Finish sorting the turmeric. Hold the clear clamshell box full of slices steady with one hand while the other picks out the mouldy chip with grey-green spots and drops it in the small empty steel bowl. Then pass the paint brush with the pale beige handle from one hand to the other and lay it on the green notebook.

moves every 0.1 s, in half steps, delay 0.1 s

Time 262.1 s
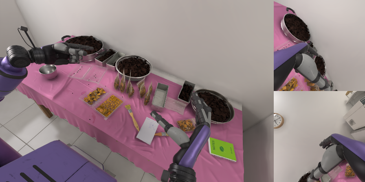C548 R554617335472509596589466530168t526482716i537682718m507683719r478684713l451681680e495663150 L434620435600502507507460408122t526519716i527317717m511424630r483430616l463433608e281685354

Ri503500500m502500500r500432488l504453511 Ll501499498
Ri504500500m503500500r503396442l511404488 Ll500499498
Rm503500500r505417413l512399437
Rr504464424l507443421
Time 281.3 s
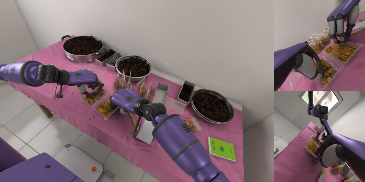C548 R485685375479592532424464555005t527566718i541597720m510598719r482573603l462571594e583617229 L444690408524597511422525443000t529434696i533402698m510424630r483430615l462432604e281652403

L503496501
L502496499
L502496499i499500500
hold
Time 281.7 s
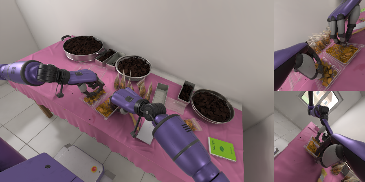C548 R485685375479592532424464555005t527566718i541597720m510598719r482573603l462571594e583617229 L445689408524597511422526443000t530434696i534402698m510424630r483430615l462432604e282652404

Lm501500500
Li499500500
hold
hold
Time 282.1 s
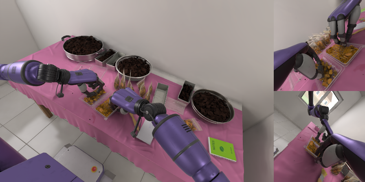C548 R485685375479592532424464555005t527566718i541597720m510598719r482573603l462571594e583617229 L445689408524597511422526442000t530434696i532402698m511424630r483430615l462432604e282652404

Rt500505498l501501500
Li499501500
hold
hold
